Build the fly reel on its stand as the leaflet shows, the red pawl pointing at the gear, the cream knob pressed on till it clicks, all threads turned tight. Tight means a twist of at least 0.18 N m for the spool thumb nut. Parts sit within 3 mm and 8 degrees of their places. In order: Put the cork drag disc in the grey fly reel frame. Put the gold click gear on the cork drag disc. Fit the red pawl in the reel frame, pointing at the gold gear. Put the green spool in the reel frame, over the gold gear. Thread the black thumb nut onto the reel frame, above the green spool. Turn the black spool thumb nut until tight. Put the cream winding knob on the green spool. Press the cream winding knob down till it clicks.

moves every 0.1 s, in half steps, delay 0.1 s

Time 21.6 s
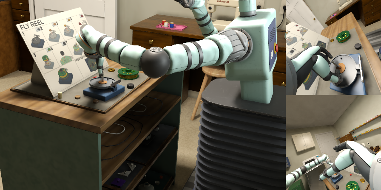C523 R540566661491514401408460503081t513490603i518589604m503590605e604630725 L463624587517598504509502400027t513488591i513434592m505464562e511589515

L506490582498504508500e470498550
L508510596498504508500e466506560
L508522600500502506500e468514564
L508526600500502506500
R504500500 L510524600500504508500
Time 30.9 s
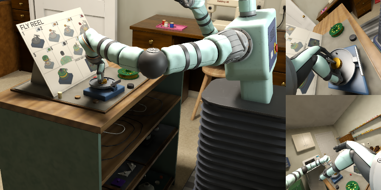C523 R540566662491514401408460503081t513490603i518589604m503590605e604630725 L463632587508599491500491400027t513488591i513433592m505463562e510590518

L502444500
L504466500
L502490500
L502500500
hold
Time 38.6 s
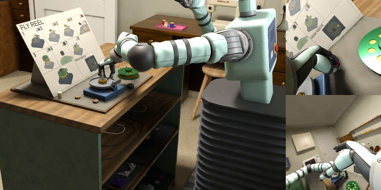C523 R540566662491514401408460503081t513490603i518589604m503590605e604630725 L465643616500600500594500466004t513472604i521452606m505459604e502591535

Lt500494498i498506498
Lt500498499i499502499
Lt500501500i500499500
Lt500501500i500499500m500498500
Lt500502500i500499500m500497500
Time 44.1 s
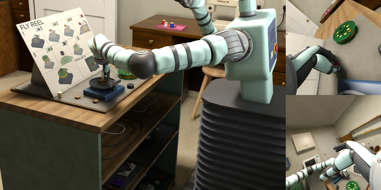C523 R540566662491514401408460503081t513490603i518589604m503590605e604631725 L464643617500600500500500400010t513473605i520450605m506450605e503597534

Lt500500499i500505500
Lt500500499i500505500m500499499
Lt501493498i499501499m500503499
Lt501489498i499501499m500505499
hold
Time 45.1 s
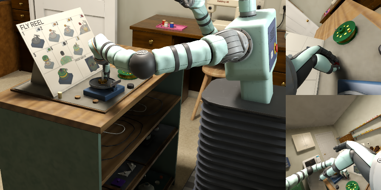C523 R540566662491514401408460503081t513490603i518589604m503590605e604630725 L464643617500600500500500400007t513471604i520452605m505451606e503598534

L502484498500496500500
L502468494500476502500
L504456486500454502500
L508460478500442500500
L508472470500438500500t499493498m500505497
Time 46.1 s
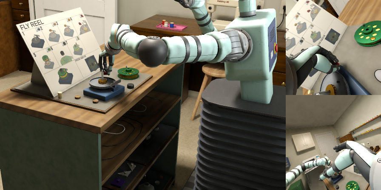C523 R540566662491514401408460503081t513490603i518589604m503590605e604631725 L466629603500600500574500432007t513471605i520452605m505451605e509582519

L510484454500438500500
L508498464500450500500
L506510478500464500500
L504510490500480500500
hold
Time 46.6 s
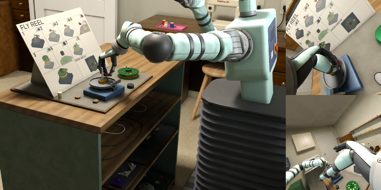C523 R540566662491514401408460503081t513490603i518589604m503590605e604631725 L468627594499600500596501472007t513471605i520452605m505451605e512577515

hold
L502502500
hold
L502504500500498498500
L504508500
L504510500
L502512500
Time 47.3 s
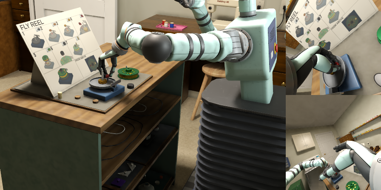C523 R540566662491514401408460503081t513490603i518589604m503590605e604630725 L468628594500600500596500474007t513471605i520452605m505451605e512578516

L502512500
L502512500
L502512500
L502510498
L502506498
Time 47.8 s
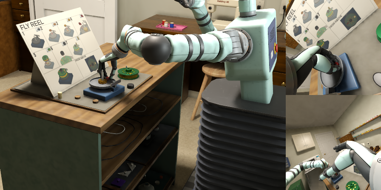C523 R540566662491514401408460503081t513490603i518589604m503590605e604630725 L468631594500600500596500474007t513471605i520452605m505451605e511579516

hold
hold
Lt500497499i500502499m500502499
Lt499500500i500500501m500501500
L502502500t500501500i500499500m500499500
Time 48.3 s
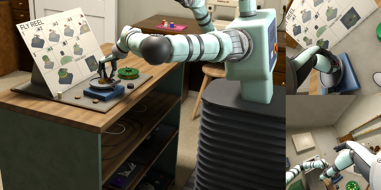C523 R540566662491514401408460503081t513490603i518589604m503590605e604630725 L468631594500600500596500474008t513472605i520452605m505451605e512579516

Lt500502500i500498500m500498500
Lt500502500i500497500m500498500
Lt500503500i500496500m500497500
Lt500506500i500491500m500495500
Lt501507500i500491500
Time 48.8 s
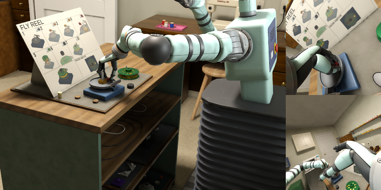C523 R540566662491514401408460503081t513490603i518589604m503590605e604631725 L468631594500600500596500474014t512474605i520449605m505447605e511579516

Lt501506500i500492500
Li500495499
hold
Li500501500m500499500
Lt500500501i500502501
Lt500499500i500503500
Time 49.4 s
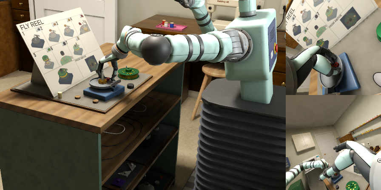C523 R540566662491514401408460503081t513490603i518589604m503590605e604630725 L468632594500600500596500474025t513479604i520440605m505444605e511579516

L502490500t500495500i500501500m500502500
L502472500t500499500i500502500m500500501
L502458500m500499500
L502448500m500499500
L502458500
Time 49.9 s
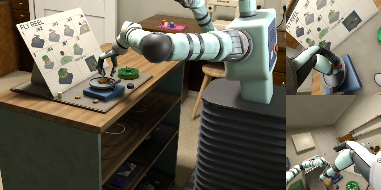C523 R540566662491514401408460503081t513490603i518589604m503590605e604630725 L468626594500600500596500474021t513477604i520443605m505444606e512577515

L502480500
hold
hold
hold
L508494510500520500500t500506500i500495500m500495500
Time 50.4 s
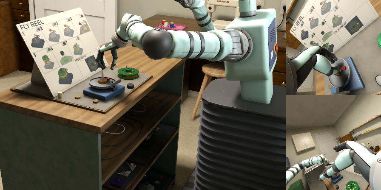C523 R540566662491514401408460503081t513490603i518589604m503590605e604631725 L468620594500600500596500474022t512478605i520443605m505443605e512575516

L512490522500542500500t500508500i500492500m500493500
L518500536500556500500
L524512548500562500500
L526516554500562500500i500499500
L526518554502562500500m500499500
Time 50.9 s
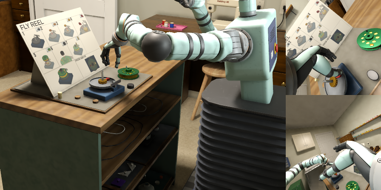C523 R540566662491514401408460503081t513490603i518589604m503590605e604630725 L472620603500600499575499434037t512485605i520436605m505436605e512577516

L526518554502564500500e480520528
L528518554500564500500
L528518554500564500500
L526518556500564500500
L526518554500562500500
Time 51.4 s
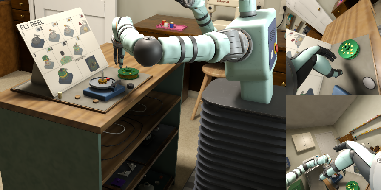C523 R540566662491514401408460503081t513490603i518589604m503590605e604630725 L479625618501600499525499403037t512486605i520436605m505436605e506583525

L526516554502562500500
L526516554502564500500
L526518552500564500500
L524520544500556502500
L518520534502546502500
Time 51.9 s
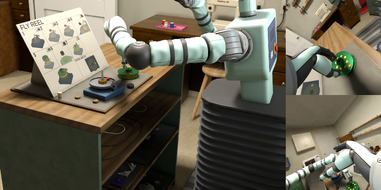C523 R540566662491514401408460503081t513490603i518589604m503590605e604630725 L485630633501600499466500406037t512486605i520436605m505436605e500593542

L510512518502528500500
L504504504500510500500
hold
hold
hold
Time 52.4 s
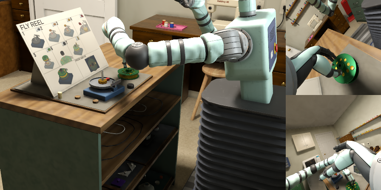C523 R540566662491514401408460503081t513490603i518589604m503590605e604630725 L487631637501600500450500413037t512486605i520436605m505436605e499596550

L502502498
L502508498
L502522498
L502528498
L502524498
L502516498
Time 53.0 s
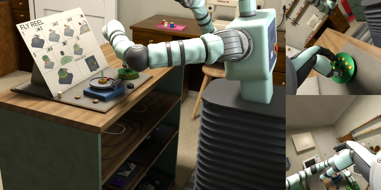C523 R540566662491514401408460503081t513490603i518589604m503590605e604630725 L487635637501600500450500413037t512486605i520436605m505436605e499598550

hold
hold
Lt500497500i500503500m500503500
Lt500495500i500505500m500505500
Lt500495500i500505500m500505500
Lt500495500i500505500m500505500
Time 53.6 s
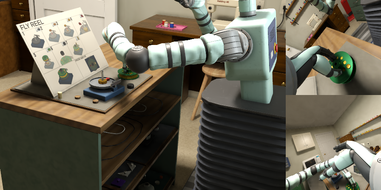C523 R540566662491514401408460503081t513490603i518589604m503590605e604630725 L487637636501600500450500413033t512484605i520438605m505438605e499599550

Lt500495500i500505500m500505500
Lt500495500i500501500m500505500
Lt500495500i500499500m500505500
Lt500496499i500503499m500502499
Lt501488497i499507499m500505498
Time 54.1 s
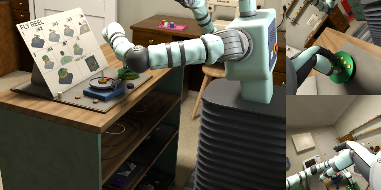C523 R540566662491514401408460503081t513490603i518589604m503590605e604630725 L487637636500600499450500413024t513479605i520442605m505444606e499599550

Lt502481494i499510498m500508496
Lt502480493i499510497m499509496
Lt502479493i499511497m499511496
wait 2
Lm500510496
hold
L502494498
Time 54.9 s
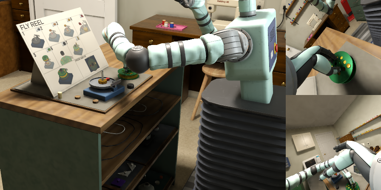C523 R540566662491514401408460503081t513490603i518589604m503590605e604630725 L487637636501600500450500413020t513477604i521445605m505445605e499599550

L500484498500494500500
L496474490500478500500
L492468478500460500500
L486466460500446500500
L480468448500438500500
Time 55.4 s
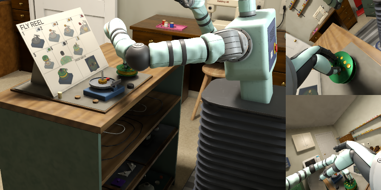C523 R540566662491514401408460503081t513490603i518589604m503590605e604630725 L485631633501600499471500404020t513477604i521445605m505445605e499595545

L476468444500436500500
L474468444500436500500
L476468444500434500500
L476468444498434500500
L476468444498436500500
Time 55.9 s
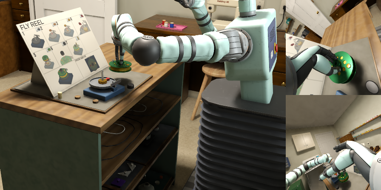C523 R540566662491514401408460503081t513490603i518589604m503590605e604631725 L478621618500600500532500405020t513477604i521445605m505445605e505583527

L476468444500436500500
L476468444500434500500
L476466446500434500500
L476468446498434500500
L476468446498434500500
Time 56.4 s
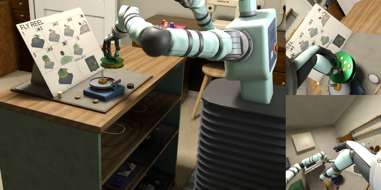C523 R540566662491514401408460503081t513490603i518589604m503590605e604631725 L471612603501600500581499441020t513477604i521445605m505445605e511573518

L476468446498434500500
L478470446500434500500
L482482454500434500500
L486498466498436500500
L492522478498448500500
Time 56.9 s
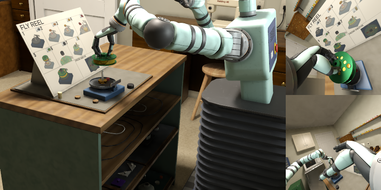C523 R540566662491514401408460503081t513490603i518589604m503590605e604630725 L464605589501600500600499500020t513477604i521445605m505445605e513567517

L496536490498460500500
L500526496498478500500
hold
L504502500
Lt501480493
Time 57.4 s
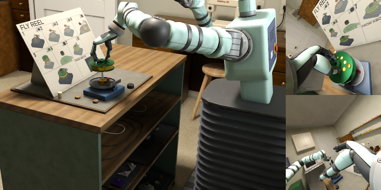C523 R540566662491514401408460503081t513490603i518589604m503590605e604630725 L463610586501600499597500524020t513477604i521445605m505445605e511567521

hold
hold
L504506500502502504500
L506508498506506504500
L504510498
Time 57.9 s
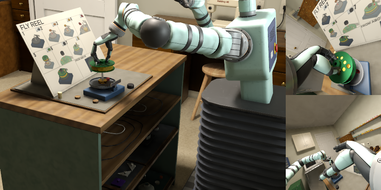C523 R540566662491514401408460503081t513490603i518589604m503590605e604630725 L463611587499600500597501523020t512477604i521445605m505445605e511567520

L502514498
L502518500i497511497
L502522500
L502526500
L502528500
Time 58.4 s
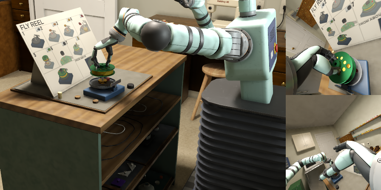C523 R540566662491514401408460503081t513490603i518589604m503590605e604630725 L464616587499600502598500521020t512477604i519444605m505445605e511569519

L502528498e498502504
L504528498
L504522500
L502516500
L502508500
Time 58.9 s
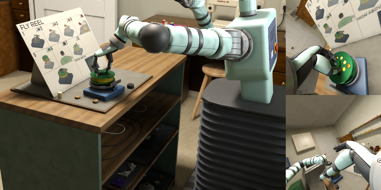C523 R540566662491514401408460503081t513490603i518589604m503590605e604630725 L464622586499600502598501521020t512477604i519444606m505445605e511571519

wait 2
Lt501490497i500506498m500505498
Lt500501500i500501500m500501500
Li500499500m500499500
Lt500501500i499498500m500498500
Lt500501500i499497500m500497500
Lt500502500i500497500m500497500
Lt500507500i500492500m500492500
Lt500508500i501493500m500492500
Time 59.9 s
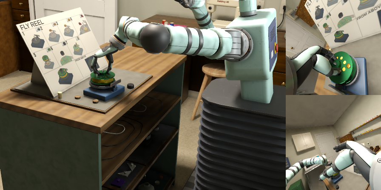C523 R540566662491514401408460503081t513490603i518589604m503590605e604630725 L464623587499600502598501521027t512480604i519440606m505441605e510571519

Lt500508500
Lm501496500
Lt501503500i500501500
hold
L502492498
L502474498t500494500i500503500m500501500
